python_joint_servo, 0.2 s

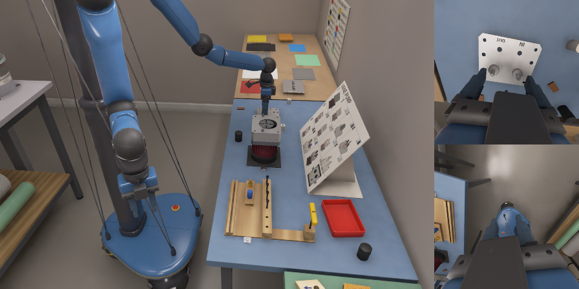R joints 62 -1 112 0 -111 0, 239 -515 1002, 0 0 -100, -88 -47 0, 40. L joints 13 27 49 0 -76 -12, 564 326 868, 0 0 -100, 2 -100 0, 86. Torso joints 845. Base. Camera 539 -1079 1650, -13 80 -59, 99 14 -3
right.servo_j([1.083, -0.019, 1.958, 0.000, -1.941, -0.004])
right.gripper.move(0.040)
left.servo_j([0.225, 0.470, 0.861, 0.002, -1.335, -0.207])
left.gripper.move(0.086)
torso.move(0.845)
base.move(0.000, 0.000, 0.000)

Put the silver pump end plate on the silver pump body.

right.servo_j([1.084, -0.019, 1.958, 0.001, -1.941, -0.005])
left.servo_j([0.226, 0.498, 0.767, 0.001, -1.265, -0.209])
